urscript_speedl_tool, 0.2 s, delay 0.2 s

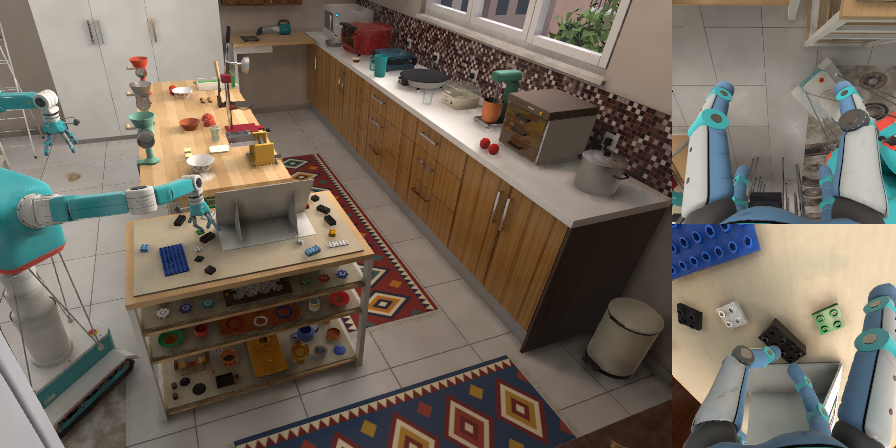R -530 1134 1611, 16 98 -10, 55 -1 83, 16, tips 0 -14 123, 96 0 108, 0 15 123, -96 0 108. L -1179 876 1829, 0 100 0, 91 0 -41, 126, tips 0 73 123, 73 0 123, 0 -73 123, -73 0 123. Base. Camera 1202, 2 56 83, 100 -4 0

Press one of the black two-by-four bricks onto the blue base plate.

speedl(in_tool([-0.005, 0.000, 0.062, 0.00, 0.00, 0.00]), a=5) # right
rq_move(223) # right
set_thumb([0.000, 0.000, 0.000]) # right
set_index([0.000, 0.000, 0.000]) # right
set_middle([0.000, 0.000, 0.000]) # right
set_ring([0.000, 0.000, 0.000]) # right
speedl(in_tool([0.000, 0.000, 0.000, 0.00, 0.00, 0.00]), a=5) # left
rq_move(0) # left
set_thumb([0.000, 0.000, 0.000]) # left
set_index([0.000, 0.000, 0.000]) # left
set_middle([0.000, 0.000, 0.000]) # left
set_ring([0.000, 0.000, 0.000]) # left
set_base([0.000, 0.000, 0.00])
